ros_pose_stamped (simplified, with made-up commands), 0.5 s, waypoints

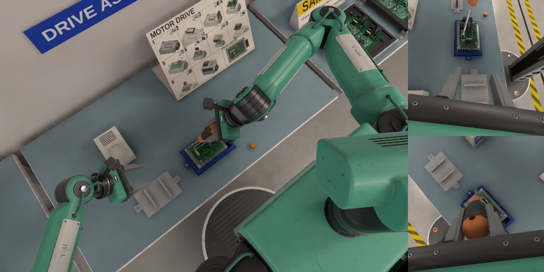R 405 19 235, 26 42 -87, 84 -54 -1, 32. L 425 252 220, -13 -72 -68, -98 18 -1, 48. Base. Camera 174 228 1064, 27 -22 -94, -62 -79 1
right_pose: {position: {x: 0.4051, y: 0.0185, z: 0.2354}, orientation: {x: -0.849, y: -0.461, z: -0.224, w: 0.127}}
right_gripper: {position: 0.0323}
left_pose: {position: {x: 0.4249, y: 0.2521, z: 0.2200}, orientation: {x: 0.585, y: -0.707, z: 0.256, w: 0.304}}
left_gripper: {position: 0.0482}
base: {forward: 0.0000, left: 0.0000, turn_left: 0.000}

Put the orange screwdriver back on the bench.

right_pose: {position: {x: 0.4094, y: -0.0083, z: 0.2091}, orientation: {x: -0.756, y: -0.516, z: -0.331, w: 0.231}}
right_gripper: {position: 0.0125}
left_pose: {position: {x: 0.4239, y: 0.1335, z: 0.2146}, orientation: {x: 0.585, y: -0.707, z: 0.256, w: 0.304}}
base: {forward: -0.0001, left: 0.0001, turn_left: 0.000}
